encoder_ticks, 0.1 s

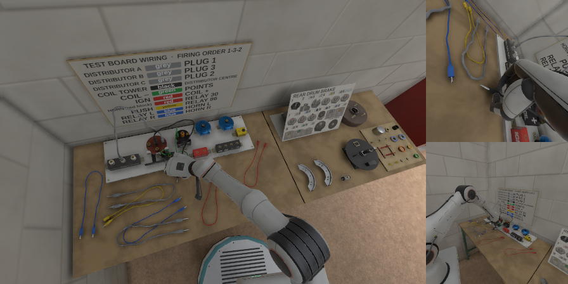R joints -28 47 91 68 24 -123, 656 408 14, 23 -2 -97, 26 96 4, 0, tips 24 51 154, 26 80 157, 9 61 94, -14 58 84, -30 58 76. Torso joints 539. Base. Camera 360 365 989, 43 -14 -89, -9 -99 11
1729,2578,3080,2823,2318,645,0,24,51,154,26,80,157,9,61,94,-14,58,84,-30,58,76,539,0,0,2048

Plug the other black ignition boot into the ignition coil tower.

1729,2578,3080,2823,2318,645,0,24,50,154,26,82,157,9,61,95,-14,58,85,-30,57,77,539,0,0,2048
